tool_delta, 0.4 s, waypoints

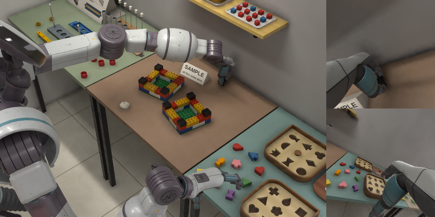R 163 1094 774, 35 93 14, 87 -37 33, 119, tips 21 -14 152, 30 130 154, 6 130 154. L 284 1256 1555, -2 100 -4, -52 -5 -85, 26, tips 22 -36 152, 29 -82 154, 6 -83 154. Base. Camera 1281, 0 68 73, 100 1 0

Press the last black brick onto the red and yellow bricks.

R500500500t500500500i500500500m500500500 L499502467500500500485t502476492i500518495m500510497 B500500500
